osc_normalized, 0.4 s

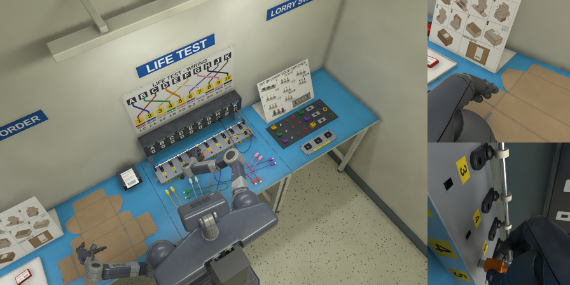R 628 -269 69, 3 -75 -66, 100 0 4, 4, tips 15 33 124, 16 60 125, 6 45 62, -10 43 56, -22 42 51. L 408 500 180, 49 -42 -77, -65 -76 0, 96, tips 15 12 123, 21 -106 124, 4 -106 125, -13 -107 122, -28 -104 102. Base. Camera -353 154 1855, 48 -25 -84, -53 -85 -5

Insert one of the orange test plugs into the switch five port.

[-0.006, 0.003, -0.028, 0.006, -0.013, 0.002, 1.00, 0.000, 0.000, 0.000, 0.000, 0.000, 0.000, 0.000, 0.000, 0.000, 0.000, 0.000, 0.000, 0.000, 0.000, 0.000, 0.000, 0.000, 0.000, 0.000, 0.000, 0.000, -1.00, 0.000, 0.000, 0.000, 0.000, 0.000, 0.000, 0.000, 0.000, 0.000, 0.000, 0.000, 0.000, 0.000, 0.000, 0.000, 0.000, 0.000, 0.000]
